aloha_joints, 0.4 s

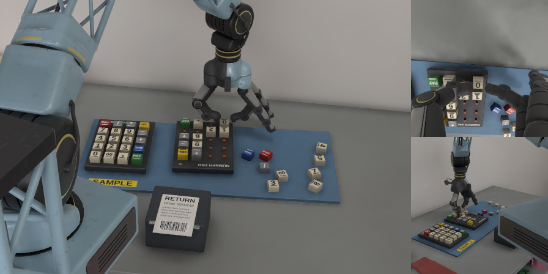R joints -12 55 -19 92 25 37 48, 787 -20 50, 0 -1 -100, 39 -92 1, 22, tips 0 -25 158, 30 109 169, 0 21 160, -30 110 169. Torso joints 581. Camera -520 -524 998, 75 32 -58, 41 -91 3
[-0.201, 0.968, -0.325, 1.599, 0.433, 0.642, 0.831, 0.15, 0.000, -0.025, 0.158, 0.030, 0.109, 0.169, 0.000, 0.021, 0.160, -0.030, 0.110, 0.169, 0.581]

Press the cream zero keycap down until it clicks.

[-0.247, 0.982, -0.386, 1.596, 0.400, 0.606, 0.872, 0.15, 0.000, -0.024, 0.158, 0.030, 0.124, 0.157, 0.000, 0.022, 0.160, -0.030, 0.123, 0.158, 0.581]
